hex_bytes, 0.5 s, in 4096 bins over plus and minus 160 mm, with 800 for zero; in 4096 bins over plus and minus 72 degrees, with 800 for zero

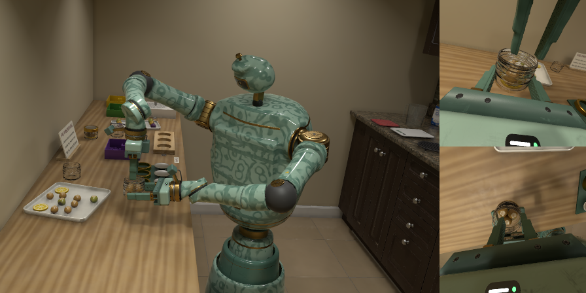R -225 544 1259, -1 100 0, -6 0 100, 33. L -220 601 1246, -99 12 4, 4 -1 100, 63. Base. Camera 1596, 3 32 95, 100 -10 0

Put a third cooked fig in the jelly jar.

7FD7FE788800800800B3980080080080080080083D800800800
